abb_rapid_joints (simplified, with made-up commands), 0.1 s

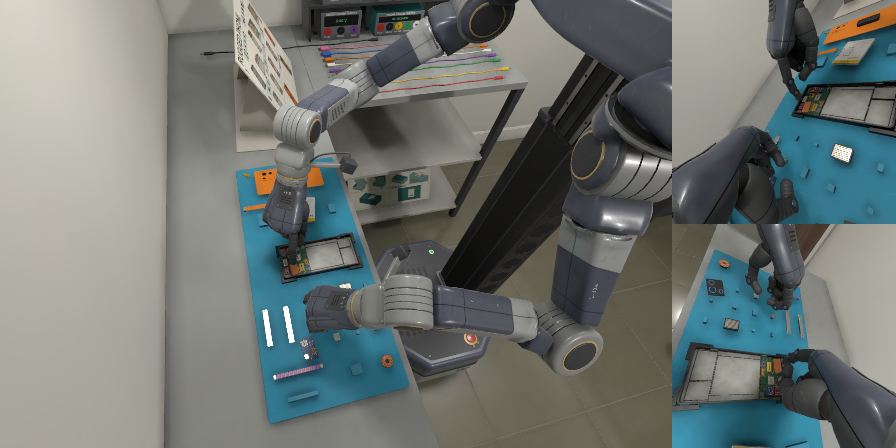R joints 14 51 -61 80 49 -80 -11, 496 15 865, -10 -17 -98, 49 85 -19, 0, tips 33 78 94, 29 110 121, 5 40 64, -10 37 59, -22 38 55. L joints 70 31 -74 103 45 -75 -21, 468 207 844, 0 0 -100, -82 57 0, 8, tips 18 -30 107, 18 -63 108, 7 -43 74, -10 -40 66, -21 -39 60. Torso joints 576. Base. Camera 553 447 1518, -18 -55 -82, -97 24 5
T_ROB_R: MoveAbsJ [13.7,50.7,-60.8,80.0,49.2,-79.6,-10.8], v10, fine, tool0;
T_ROB_R: g_MoveTo 0.0;
T_ROB_R: Set_thumb [32.9,77.8,94.4];
T_ROB_R: Set_index [29.0,110.2,121.1];
T_ROB_R: Set_middle [5.3,40.4,63.9];
T_ROB_R: Set_ring [-9.6,37.4,58.9];
T_ROB_R: Set_little [-21.9,37.6,54.6];
T_ROB_L: MoveAbsJ [69.6,30.9,-73.5,102.9,45.1,-74.9,-21.3], v10, fine, tool0;
T_ROB_L: g_MoveTo 7.7;
T_ROB_L: Set_thumb [17.6,-30.4,106.8];
T_ROB_L: Set_index [18.2,-63.0,107.5];
T_ROB_L: Set_middle [6.6,-43.3,73.7];
T_ROB_L: Set_ring [-9.7,-40.2,66.1];
T_ROB_L: Set_little [-21.1,-39.4,59.6];
Set_torso [576.1];
Set_base [0.0,0.0,0.0];

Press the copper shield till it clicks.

T_ROB_R: MoveAbsJ [14.0,49.5,-61.3,79.4,48.4,-78.4,-11.5], v60, fine, tool0;
T_ROB_R: Set_thumb [33.0,77.7,94.8];
T_ROB_R: Set_index [28.3,109.9,121.3];
T_ROB_R: Set_middle [5.0,39.5,63.8];
T_ROB_R: Set_ring [-9.6,37.5,58.7];
T_ROB_R: Set_little [-22.2,37.4,55.3];
T_ROB_L: g_MoveTo 7.6;
T_ROB_L: Set_thumb [17.5,-30.4,106.8];
T_ROB_L: Set_index [18.2,-62.3,107.6];
T_ROB_L: Set_middle [6.6,-43.4,73.8];
T_ROB_L: Set_little [-20.9,-39.4,59.8];
